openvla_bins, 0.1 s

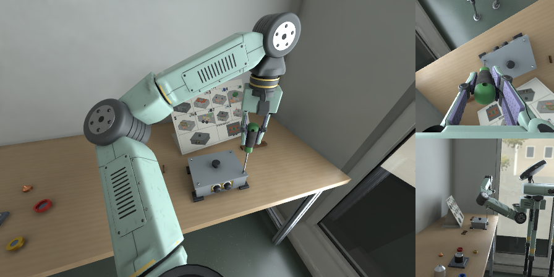R 129 -5 434, 0 80 61, -98 -12 16, 30. Base. Head -16 37. Camera 491, 0 -80 -61

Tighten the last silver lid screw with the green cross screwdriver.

128 126 126 127 135 134 0 128 128 128 128 128
